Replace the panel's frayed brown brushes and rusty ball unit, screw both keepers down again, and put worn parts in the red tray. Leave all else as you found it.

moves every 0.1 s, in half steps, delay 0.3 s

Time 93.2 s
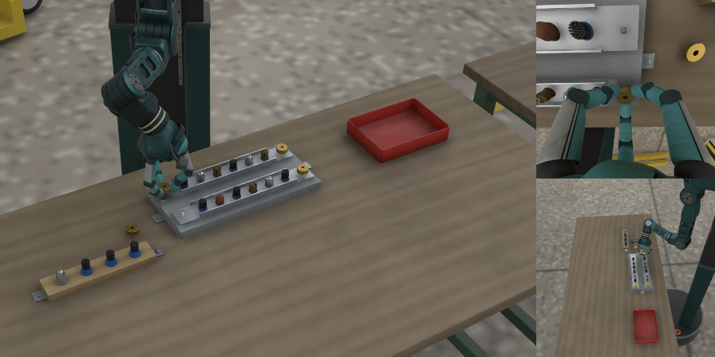C539 R457793611500600500400500496020t500482652i515509652m484509652e450741675

R500500500499614502500t500497500i503502500m498501500
R500500500499608502500t500497500m499501500
R502500501500602500500t500501500i499499500m501500500
R500498500498572499500t500505500i496498500m504498500
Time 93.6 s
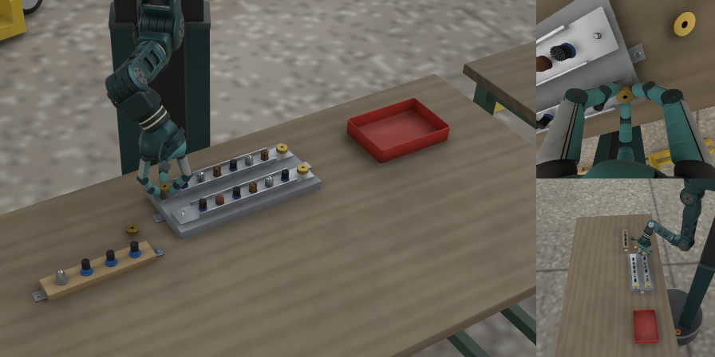C539 R457793611500600501411500545025t500479652i517510652m482511652e451740683

R501498498497532500500t500505500
Rt500505500i496498500m504498500
Rt500502499i497498499m503498499
R499502502500472500500t500506497i492495496m508495496
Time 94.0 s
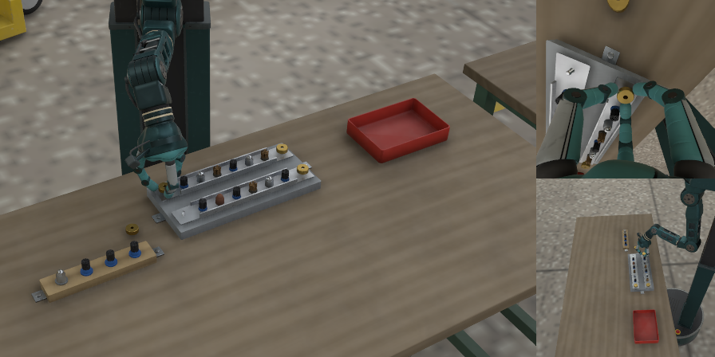C539 R457793611500600501460500591025t500479652i518510652m482511652e450739693

R499502502500432500500t500510495i487493493m513492493
R500502500500404500500t500509496i489494494m511494494
R500500500500390500500t500510495i489493493m512493493
R500500500501386498500t500511495i487493493m513492493
